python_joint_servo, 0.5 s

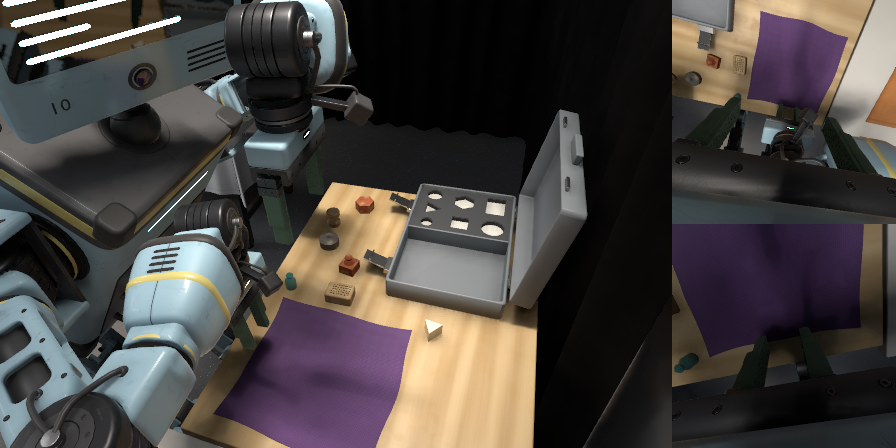R joints 128 33 -86 139 89 -95 107, 348 -108 76, 15 -2 -99, -1 -100 2, 36. L joints 152 -3 -75 73 112 -109 82, 441 -72 313, 4 0 -100, -1 -100 0, 94. Torso joints 292. Base. Camera 661 -493 667, -30 72 -63, 94 33 -7
right.servo_j([2.239, 0.569, -1.501, 2.435, 1.553, -1.658, 1.873])
right.gripper.move(0.036)
left.servo_j([2.650, -0.047, -1.312, 1.266, 1.948, -1.910, 1.431])
left.gripper.move(0.094)
torso.move(0.292)
base.move(0.000, 0.000, 0.000)

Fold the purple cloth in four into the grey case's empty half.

right.servo_j([2.233, 0.552, -1.508, 2.430, 1.538, -1.655, 1.885])
left.servo_j([2.488, -0.040, -1.454, 1.370, 1.716, -1.704, 1.415])
left.gripper.move(0.061)
